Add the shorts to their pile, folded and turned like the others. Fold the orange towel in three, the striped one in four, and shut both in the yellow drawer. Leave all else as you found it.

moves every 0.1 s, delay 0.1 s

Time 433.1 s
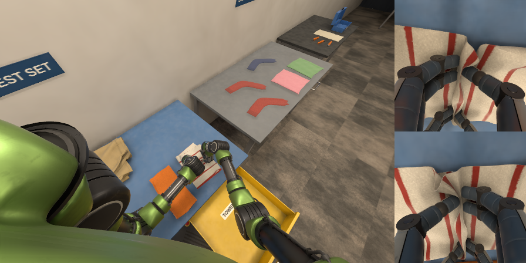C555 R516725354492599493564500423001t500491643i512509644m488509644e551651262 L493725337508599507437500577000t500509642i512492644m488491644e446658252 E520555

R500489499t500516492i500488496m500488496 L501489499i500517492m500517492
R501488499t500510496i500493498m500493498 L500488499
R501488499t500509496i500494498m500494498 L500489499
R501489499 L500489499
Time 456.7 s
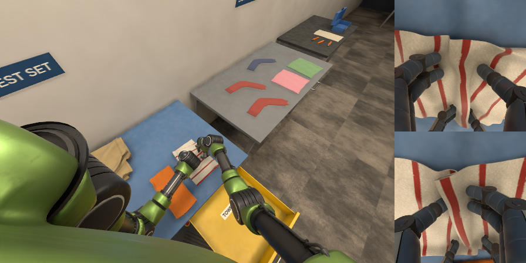C555 R510725362493599492564499423018t500481645i512516645m488517646e547646273 L489726342510599505437502577045t500531645i512467646m488471646e449658254 E520555

Ri500502501 L499502499
hold
hold
Rt500499501
L500502499
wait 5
R500499499 L500500499
R500497499i500503501m500501500 L500499499
R500496499t500498500i500504501m500503500 L500498499m500499500
R500495499t500496500i500506500m500506500 L499496499t500502500i500499500m500497500
R500495499t500494500i500507500m500507500 L500495499i500499500
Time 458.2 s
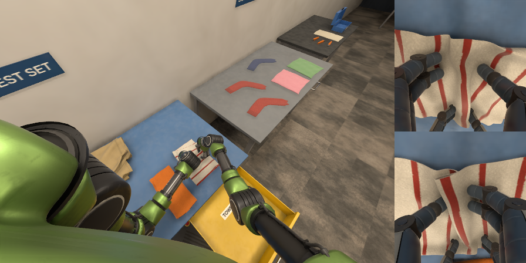C555 R510725362493599492564498423022t500480645i512518646m488518646e547646272 L489725342510599505437502577045t500531646i512469647m488471646e449658253 E520555

R500494499t500496500i500504500m500505500 L500495499t500504500i500497500m500495500
R500495499t500495500i500506500m500506500 L500495499
R501495499t500496500 L500496499t500504500i500497500m500496500
R501496499t500495500i500506500m500506500 L500496499t500503500i500497500m500497500
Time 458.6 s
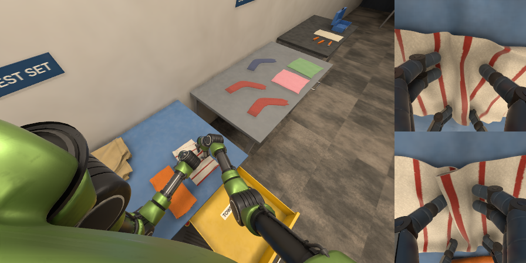C555 R510723362493599492564499423034t500474645i512525646m488525646e547646272 L489724342510599505437502577052t500535646i512466647m488466646e449658253 E520555

R501496499t500496500 L501496499t500504500i500496500m500496500
R500496499t500495500i500505500m500505500 L501496499
R500496499t500496500i500504500m500504500 L501496499
Rt500495500i500505500m500505500
